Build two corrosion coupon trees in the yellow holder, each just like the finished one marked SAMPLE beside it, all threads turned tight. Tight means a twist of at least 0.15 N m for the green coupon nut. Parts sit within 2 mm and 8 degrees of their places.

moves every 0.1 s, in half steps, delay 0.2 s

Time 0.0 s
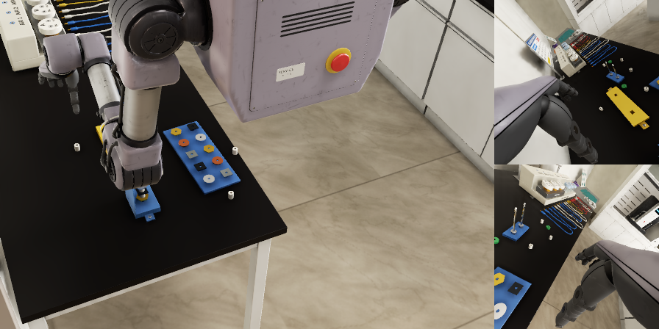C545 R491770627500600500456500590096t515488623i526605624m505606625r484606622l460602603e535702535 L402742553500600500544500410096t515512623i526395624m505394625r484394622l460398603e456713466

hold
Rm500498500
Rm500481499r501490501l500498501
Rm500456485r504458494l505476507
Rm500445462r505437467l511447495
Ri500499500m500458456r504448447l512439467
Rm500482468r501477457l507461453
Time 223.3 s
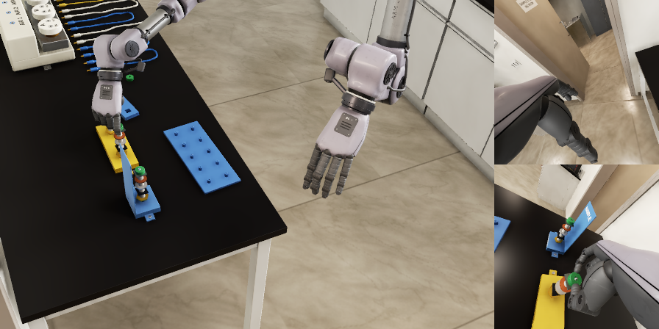C545 R423789577501600502481502402010t515529608i522562609m505544564r488542556l473539552e481717656 L550716472500600500554500584096t515512623i526395624m505394625r484394622l460398603e591717549

R503502500500602503500
R501502502500604503500
R504502502500608503500
R504502502503608503500
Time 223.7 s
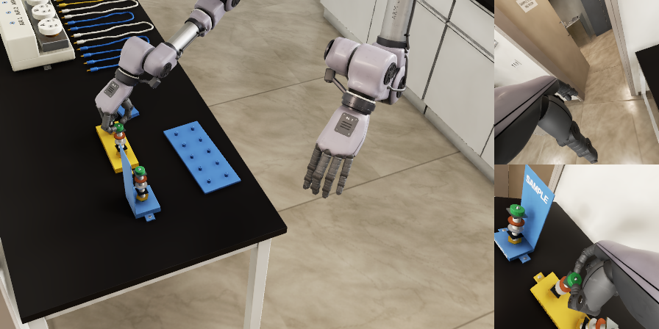C545 R423789578501600501417502444010t515529608i522562610m505545563r488543555l472540551e497721648 L550716472500600500554500584096t515512623i526395624m505394625r484394622l460398603e590717549

R503502500503606503500
R503502500501608502500
R503500500503610500500
R503500500503608500500
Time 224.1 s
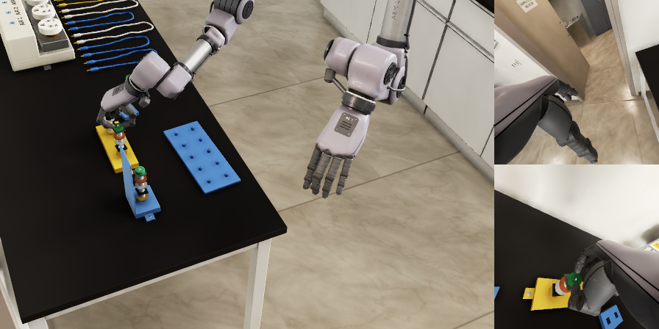C545 R423789578501600500402501521010t515529608i522562610m505545563r488543555l472540551e499722631 L550716472500600500554500584096t515512623i526395624m505394625r484394622l460398603e590717549

R504502499503608500500
R504502499502608499500t502504499i500495498
R504500499502610499500t500501500i500499500
R503500500503582497500t500499500i500501500
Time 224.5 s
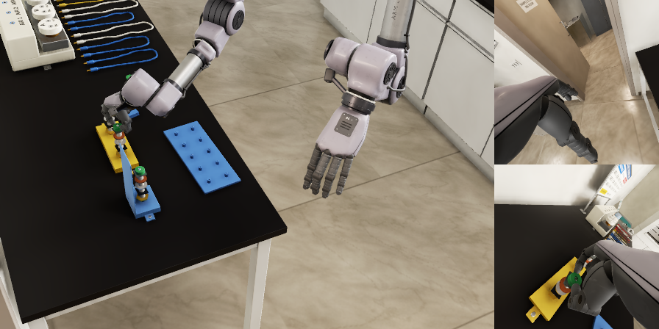C545 R424789578500600499457501590010t515529608i522562610m505545563r488543555l472540551e489717612 L550716472500600500554500584096t515512623i526395624m505394625r484394622l460398603e590717549

R501498502503502497500
R500498503502428499500t500499500i500501500
R504500505502396499500t500499500i500501500
R498498501500392500500t500496500i500504500
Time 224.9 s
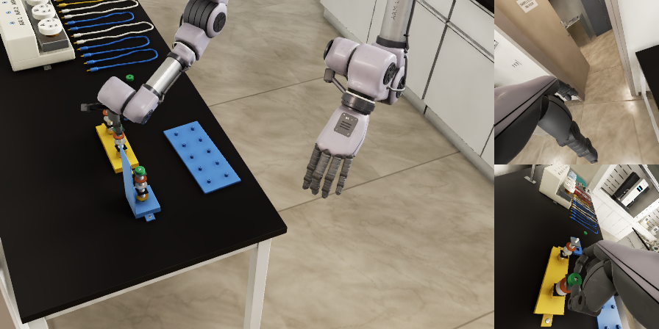C545 R424788578501600500473501596012t514527608i522563610m505545563r488543555l472540551e487717610 L550715471500600500554500584096t515512623i526395624m505394625r484394622l460398603e590717549

R496498501498390501500t500495500
R497500500498390501500t501498500i501504500m500499504r500498504l500499503
R497500500500392503500m500499506r500499505l500498505
R496498498498390501500m500500506r500499505l501498505
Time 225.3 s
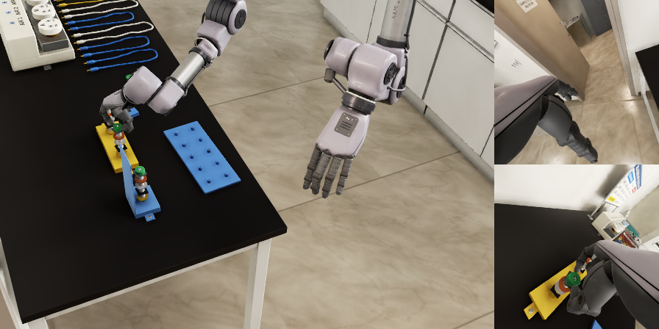C545 R424788578502600501412501548018t514523608i523567610m505545563r488543556l472540551e498722628 L550716472500600500554500584096t515512623i526395624m505394625r484394622l460398603e590717549

R497498500498392501500m500500506r500499505l500499505
R497498497498392501500m500499505r500499505
R497498497497392500500m500499504r500499504l500500503
R497498497497396500500r500499503
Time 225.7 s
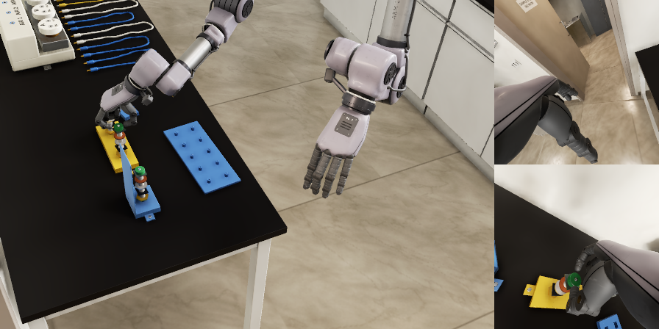C545 R423789578501600502405501469018t515524608i523568610m505544571r489541562l473537557e498722646 L550716472500600500554500584096t515512623i526395624m505394625r484394622l460398603e591717549

R499498498497398500500m500500501
R500498497497394500500m500500501
R499498496497394500500
R501498494499394498500
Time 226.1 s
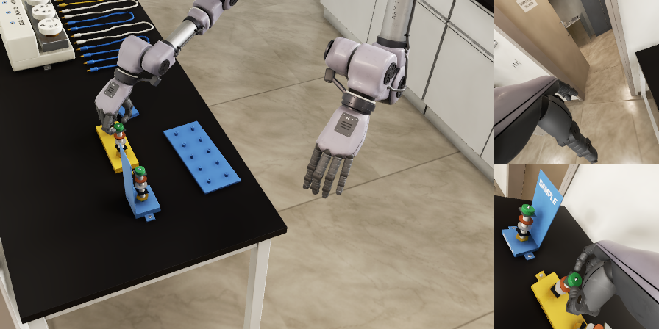C545 R423789577499600502454502411017t515524608i523568610m505543574r489540566l473537560e484718656 L550716472500600500554500584096t515512623i526395624m505394625r484394622l460398603e590717549

R502496496499390498500
R502496496499390496500
R502498496499392496500
R503498497500390497500
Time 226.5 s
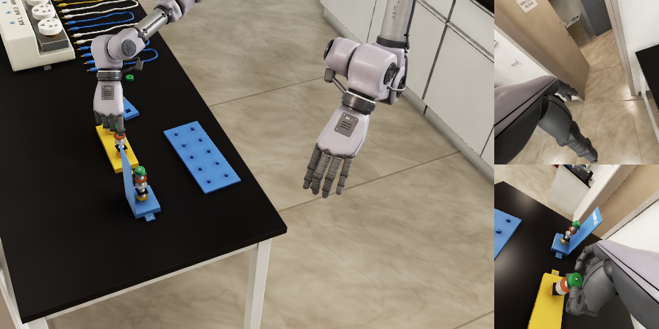C545 R423789577498600501532502405017t515524608i523568610m505543574r489540566l473537560e467714649 L550716472500600500554500584096t515512623i526395624m505394625r484394622l460398603e590717549

R504500499502392499500
R504500499500396497500t500501501i500498500
R503500497500438497500t500505501i499495500
R502500499502476499500
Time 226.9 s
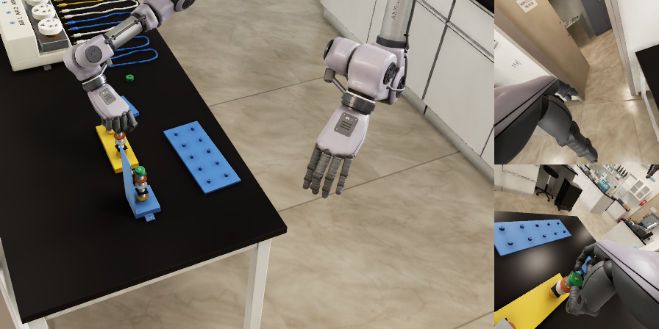C545 R424789576498600499591501458017t515524608i523568610m505543574r489540566l473537560e460710626 L550716472500600500554500584096t515512623i526395624m505394625r484394622l460398603e590717549

Rt500504500i499495500
R500500500t500498500
Rt501500499i500497499m500500499r500500499l500500499
Rt501503498i500496497m500500497r500500497l500500498
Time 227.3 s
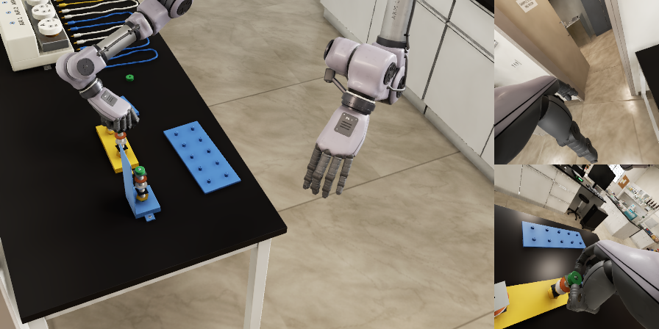C545 R424789576499600499597500476011t515528609i522564610m505543574r489540566l473537560e459709621 L550716472500600500554500584096t515512623i526395624m505394625r484394622l460398603e590717549

Rt501506497i500495497l500500497
Rm500500497r500500497
Rt501507498i500494498m500500497r500500497l500500498
Rm500500497l500500498
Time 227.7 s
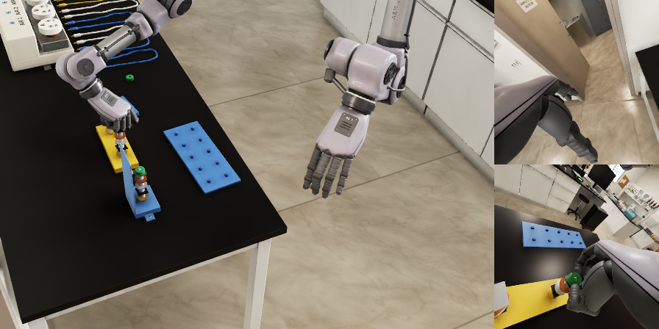C545 R424789576499600500597500476010t515528608i522562609m505543572r489540563l473537557e459709621 L550716472500600500554500584096t515512623i526395624m505394625r484394622l460398603e590717549

R499500498500516500500m500500497r500500497l500500498
R497500500500558500500i500493497m500500497r500500497l500500498
R497502503500594500500
R498502504500606500500t501507498m500500497r500501497l500501498
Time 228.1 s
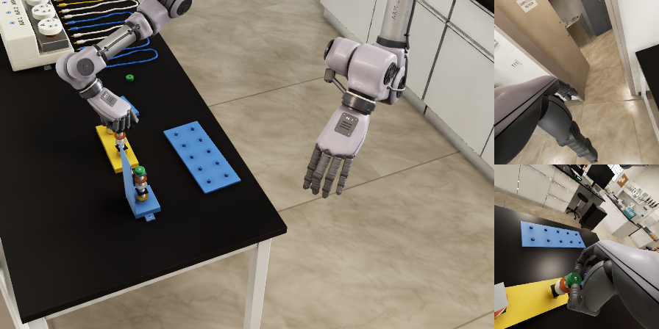C545 R424789575499600500594501466010t515528608i522562609m505543568r489540560l473537555e460711627 L550715471500600500554500584096t515512623i526395624m505394625r484394622l460398603e591717549

R498500501498608501500
R498500501497608500500
R500500503497608500500m500501498r500501499l500501498
R500500503498610501500
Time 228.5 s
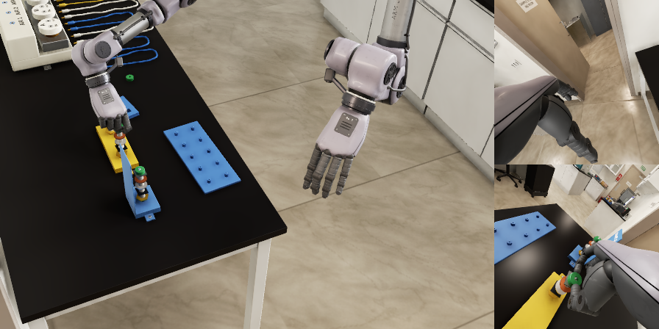C545 R423789576499600502542502409010t514528608i522562609m505544565r488541557l473538553e468714649 L550716472500600500554500584096t515512623i526395624m505394625r484394622l460398603e591717549

R500500503497608503500
R500500503498606504500
R501500502500604503500r500501500l500501500
R503500500500604503500
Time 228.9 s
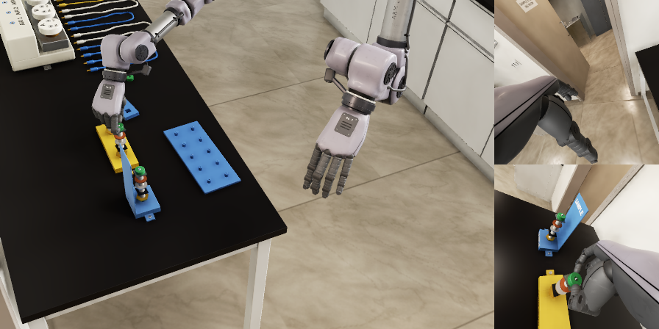C545 R423789577501600501464502407010t514528608i522562610m505544563r488542556l472539551e486719655 L550716472500600500554500584096t515512623i526395624m505394625r484394622l460398603e591717549

R501500502500602503500
R501500502503606503500
R503500500503608503500
R504500499503610503500
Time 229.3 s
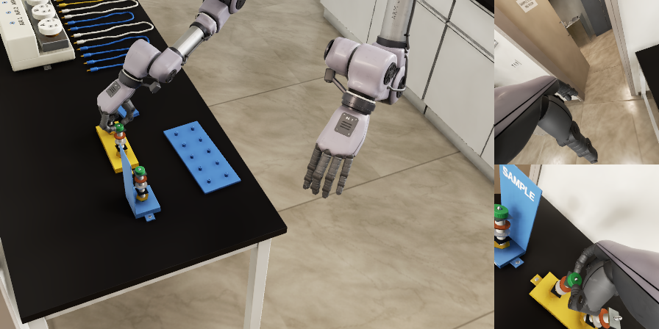C545 R423789578502600500409502459010t514528608i522562610m505545563r488543556l472540551e498722644 L550716472500600500554500584096t515512623i526395624m505394625r484394622l460398603e590717549

R503500500501610502500
R503500500501608502500
R503500500503610500500
R504500499503608500500
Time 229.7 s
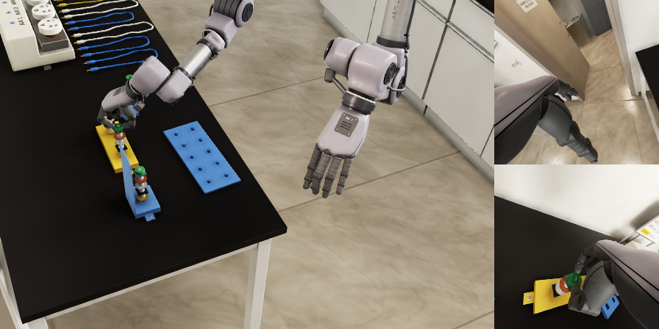C545 R423789578501600499408501539010t514528608i522562609m505544563r488543556l472540551e498721626 L550716472500600500554500584096t515512623i526395624m505394625r484394622l460398603e590717549

R504500499502608499500t502505498i500495498
R504500499503608497500t501501500i500499500
R503498497503590497500t500499500i500501500
R502498499503510497500
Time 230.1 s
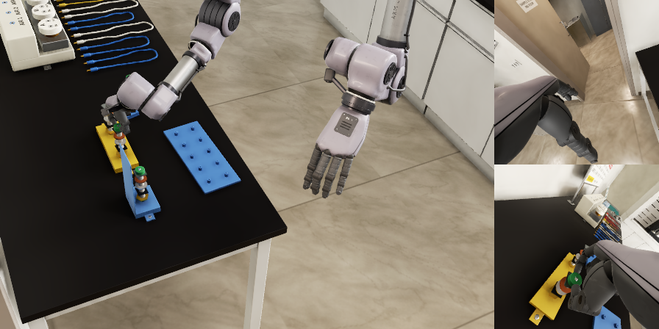C545 R424789578500600499464501593010t514528608i522562609m505544563r488543556l472540551e485716609 L550716472500600500554500584096t515512623i526395624m505394625r484394622l460398603e590717549

R500498503502430499500t500499500i500501500
R504500505502394499500t500499500i500501500
R498498501500388500500t500496500i500503500
R494498499500386500500t500495500i500505500
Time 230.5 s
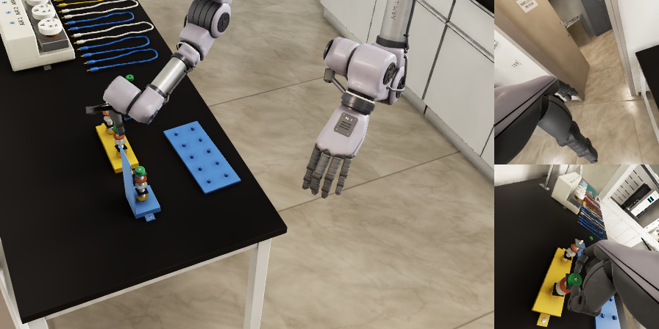C545 R424789578501600500448501585013t514526608i522564610m505544563r488543556l472540551e490718614 L551716472500600500554500584096t515512623i526395624m505394625r484394622l460398603e590717549

R497498500500390503500t500497500m500499503r500499502l500499502
R497498500498390501500t501501500m500500506r500499505l500499504
R497500500498388501500m500498507r500499505l500499504
R497500500498386501500m500500506r500499506l500499505
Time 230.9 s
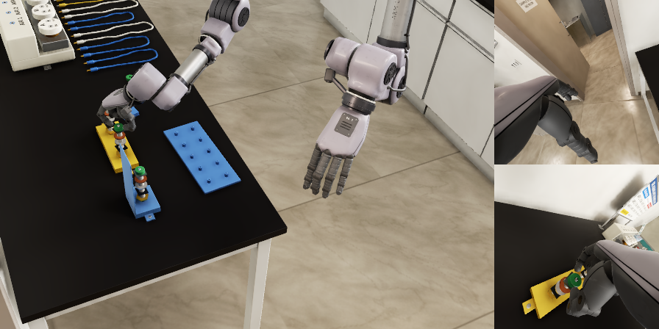C545 R423789578502600501402501519019t514523608i523568610m505544566r488542558l473539553e499722633 L551716472500600500554500584096t515512623i526395624m505394625r484394622l460398603e591717549

R499498498498388501500t501501500m500500505r500499505l500499504
R497498497497392500500r500499504l500499504
R497498497497398500500m500500502
R499498496497398500500m500500501
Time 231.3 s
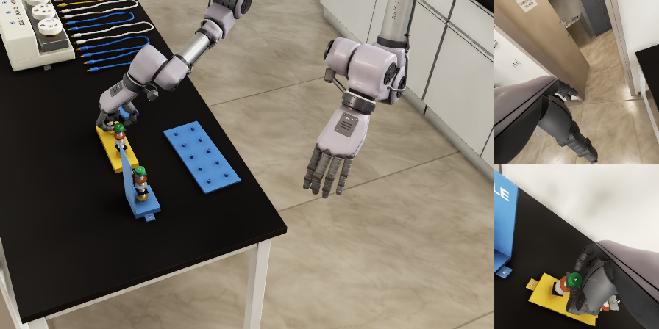C545 R423789578500600502414501449017t515524608i523568610m505543572r489541564l473538558e495721649 L550716472500600500554500584096t515512623i526395624m505394625r484394622l460398603e591717549

R500498497497398500500m500500501
R499498496499396498500
R499498496499392498500
R502498496499388498500
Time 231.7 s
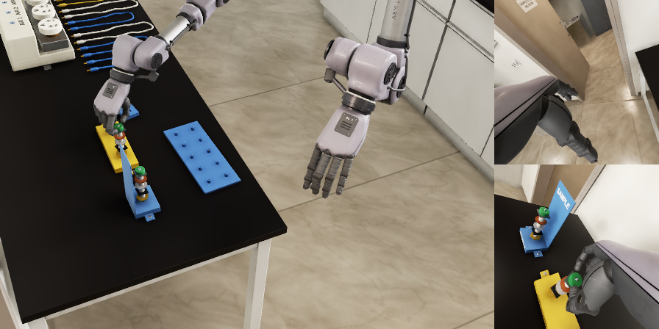C545 R423789577499600502473501404016t515525608i523568610m505543574r489540565l473538560e479717656 L550716472500600500554500584096t515512623i526395624m505394625r484394622l460398603e590717549

R503496497499386498500
R503496497499388496500
R503498497500388497500
R503498497500388497500
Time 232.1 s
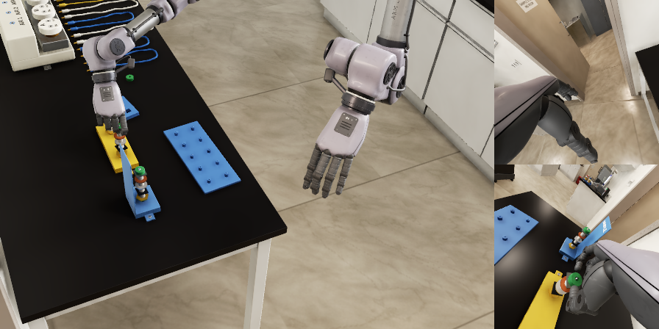C545 R423789577498600501553502415016t515525608i523568610m505543574r489540566l473538560e464713643 L550716472500600500554500584096t515512623i526395624m505394625r484394622l460398603e590717549

R504500499502388499500
R504500499502386499500
R506500501503388497500i500499500
R504500499503420497500t500504500i500495500
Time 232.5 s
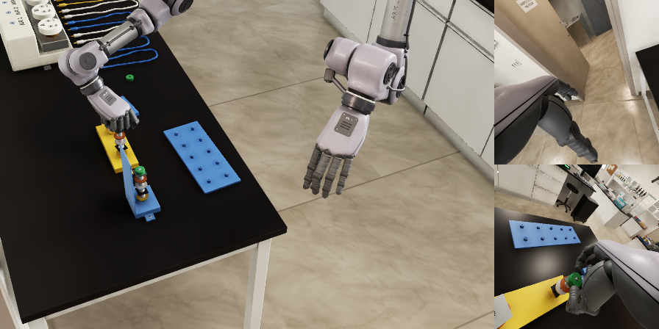C545 R424789576498600499598501481016t515525608i523568610m505543574r489540566l473538560e459708617 L550716472500600500554500584096t515512623i526395624m505394625r484394622l460398603e590717549

R503500500503464500500
Rt500504500i499495500
Ri499495500
R500500497t500499499i500498498
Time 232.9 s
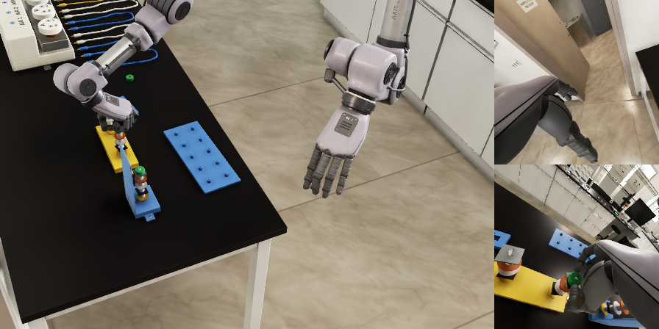C545 R424789577500600499596501527012t515527609i522564610m505543574r489540566l473538560e460705607 L550716472500600500554500584096t515512623i526395624m505394625r484394622l460398603e590717549

Rt501502498i500496497m500500497r500500498l500500498
Rt501505497i500495496r500500497
Rt501506498i500495498m500500497l500500497
Rt501507498i500494498m500500497r500500497
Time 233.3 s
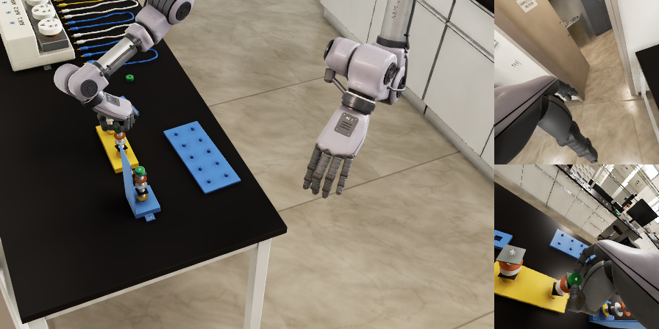C545 R425790577500600500596501527011t515527608i522562609m505544573r489540565l473538559e460705606 L550716472500600500554500584096t515512623i526395624m505394625r484394622l460398603e590717549

Rm500500497r500500497l500500498
R499500498500530500500t501513496i499488495m500500497l500500498
R497500500500572500500t502519492i498483490m500500497r500501497l500500498
R494500502500598500500i499482490m500500497l500500498
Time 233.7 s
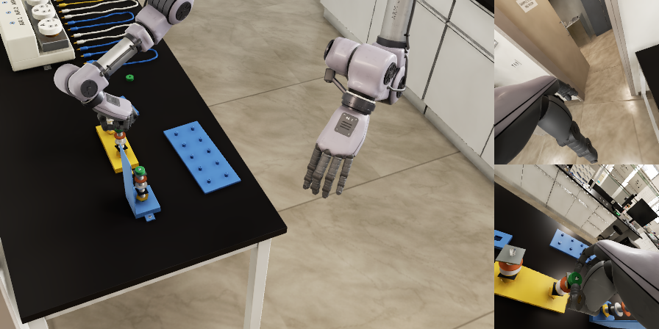C545 R425789576500600500598501519010t515528608i522562609m505544568r489540560l473538556e459705608 L550715471500600500554500584096t515512623i526395624m505394625r484394622l460398603e590717549

R496502501499602498500t504520491i499481489m500500497r500501497l500501498
R496502501497604500500m500500497l500501498
R497502503498604501500m500501498r500501498l500501498
R498502504497602500500
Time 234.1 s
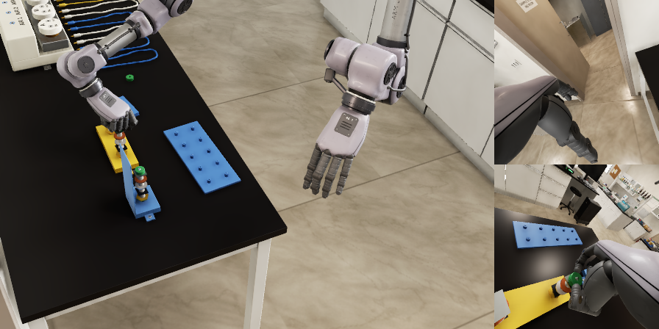C545 R423789576499600501585501447009t514529608i522562610m505544565r488542557l473538553e460711630 L550716472500600500554500584096t515512623i526395624m505394625r484394622l460398603e591717549

R495502504497602500500
R497502505498602501500m500501499l500501499
R498502504498604501500
R499502506498604501500
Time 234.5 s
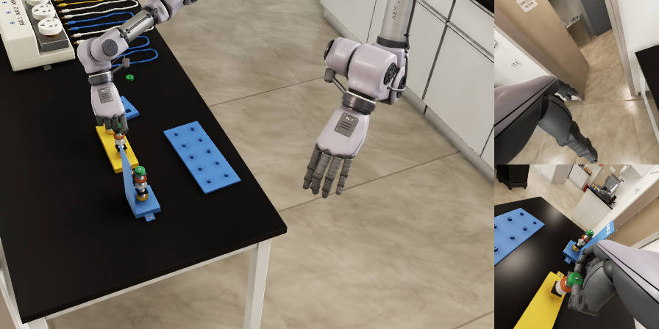C545 R423789576500600502525502403010t514529608i522562610m505545563r488542556l473539552e469714651 L550716472500600500554500584096t515512623i526395624m505394625r484394622l460398603e591717549

R499500506498604501500
R501500504500602503500
R501502504500604503500
R504502505501604502500
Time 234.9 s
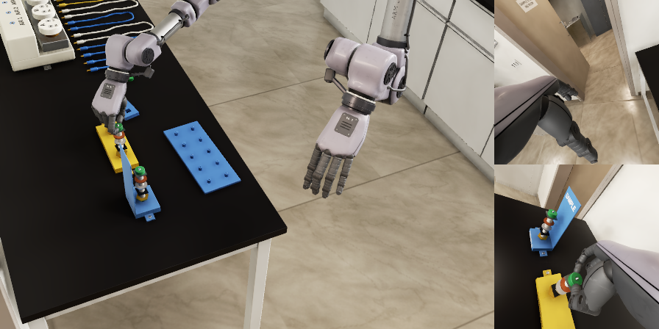C545 R422789578501600501451501413010t514529608i522562610m505545563r488542556l472540551e486719655 L550716472500600500554500584096t515512623i526395624m505394625r484394622l460398603e590717549

R504502505503604503500
R503502503503604503500
R504502502501604502500
R504502502501604502500
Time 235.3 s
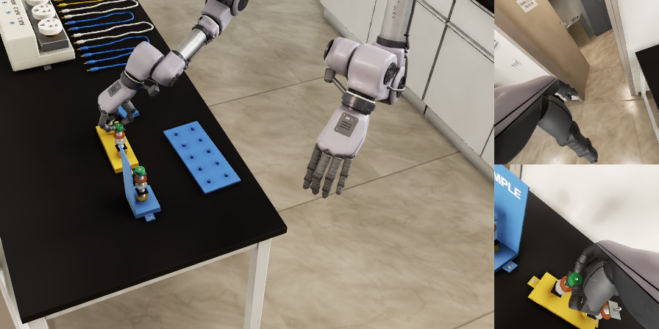C545 R423789578501600500402501482010t513529608i522562610m505545563r488542556l472540551e499722644 L550716472500600500554500584096t515512623i526395624m505394625r484394622l460398603e590717549

R505500503503604500500
R506500501503604500500t507520490l500501500
R506502501503602500500
R506502501504606499500
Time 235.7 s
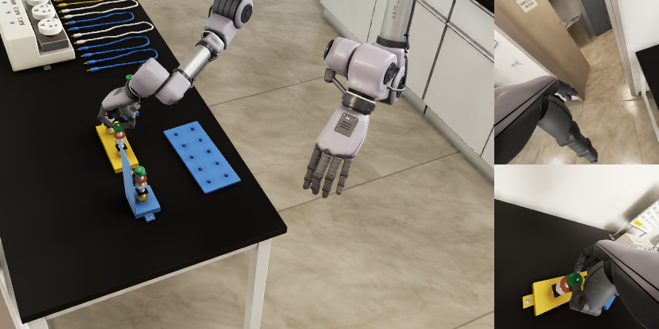C545 R424789578501600499412501547010t512529608i522562610m505545563r488542556l472540551e498721627 L550716472500600500554500584096t515512623i526395624m505394625r484394622l460398603e590717549

R506500501503604497500
R504500499502586499500
R503500500503560500500
R503500500503534497500
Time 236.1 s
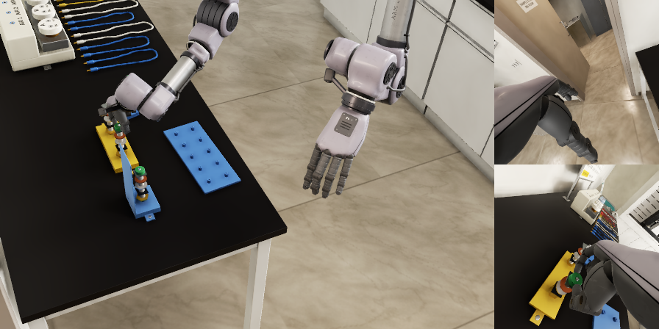C545 R424789578500600499465501594009t511529608i522562610m505545563r488542556l472541551e487717611 L550716472500600500554500584096t515512623i526395624m505394625r484394622l460398603e590717549

R501500502
hold
hold
hold
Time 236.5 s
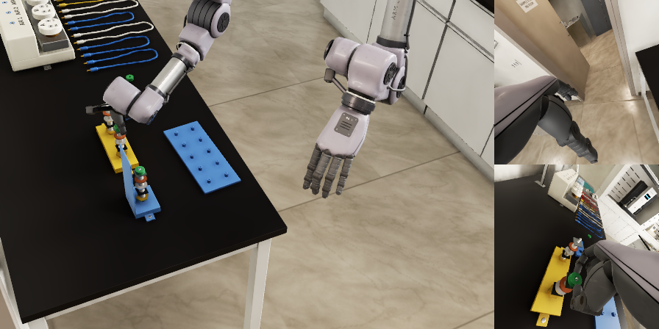C545 R425789578501600500478500598009t511529608i522561610m505545563r488542556l472541551e484715608 L550716472500600500554500584096t515512623i526395624m505394625r484394622l460398603e590717549

Rt510520490
hold
R501500502
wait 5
Rt505511496i499490495
Rt499500500i500499500
Rt500499500i500501500
hold
Rt501499500i500501500
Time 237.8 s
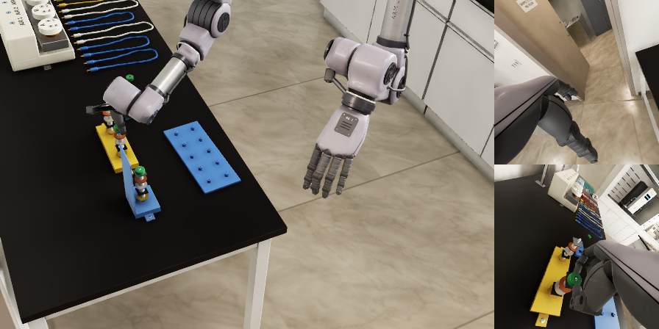C545 R425789578501600500478500598010t511529608i522561610m505545563r488542556l472541551e484715608 L550716472500600500554500584096t515512623i526395624m505394625r484394622l460398603e590717549

Rt501499500i500501500
Rt501494501i501506500m500500501
Rt503491500i501509500m500499505r500498505l500498504
Rt503494500m500499506r500497506l500499504
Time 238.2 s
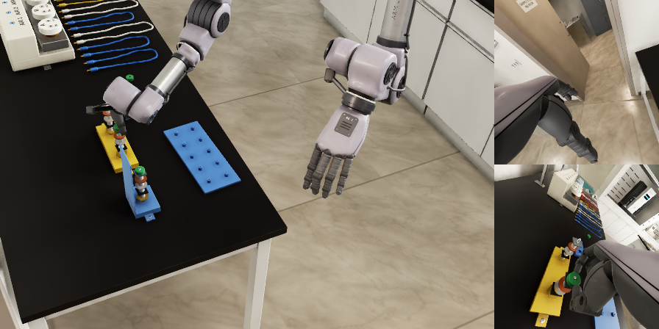C545 R425789578501600500479500598013t512527608i522563610m505545563r488542556l472541551e484715608 L550716472500600500554500584096t515512623i526395624m505394625r484394622l460398603e590717549

Rt502499499i500503499m500500506r500498507l500499504
Rt501502500m500500506r500500505l500499504
Rt501502500m500499505r500500504l500499504
Rl500499503
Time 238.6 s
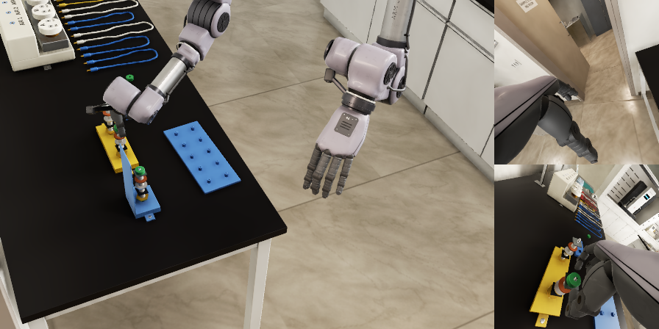C545 R425789578501600500479500598023t514520608i523571610m505545569r489540563l473539555e484715608 L550716472500600500554500584096t515512623i526395624m505394625r484394622l460398603e590717549

Rl500499502
Rm500500501
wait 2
R498500501500466503500t500501500
R498498501500434503500t501503499i500498499m500500499
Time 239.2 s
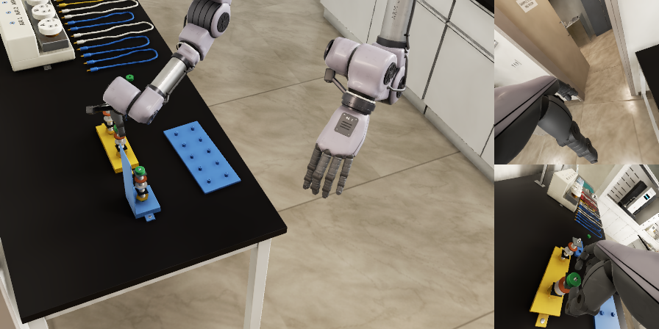C545 R425789578501600500479500598020t515522609i523571609m505544574r489540566l473537559e484715608 L550716472500600500554500584096t515512623i526395624m505394625r484394622l460398603e590717549

R503500503501422502500t500501500i500499501m500500501
R497500500500418500500t500501500i500498501m500500501
R496502498498418501500i500500501
R497502500498426501500i500499500
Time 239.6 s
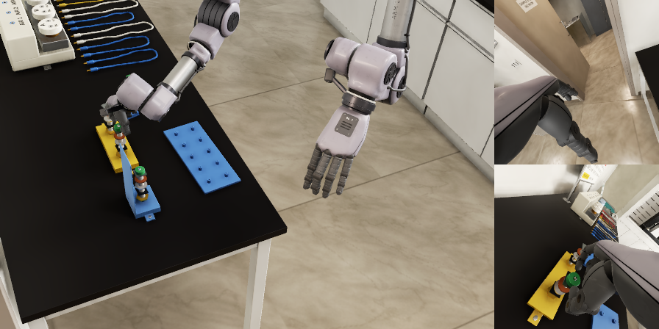C545 R424789578500600501437500578018t516524608i523570609m505543574r489540566l473537559e494720619 L550716472500600500554500584096t515512623i526395624m505394625r484394622l460398603e590717549

R498500501500452503500t500503500i500496500m500500499
Rt500507500i500495500
R499500498498496501500t500509500i500495500
Rt500502500i500495500
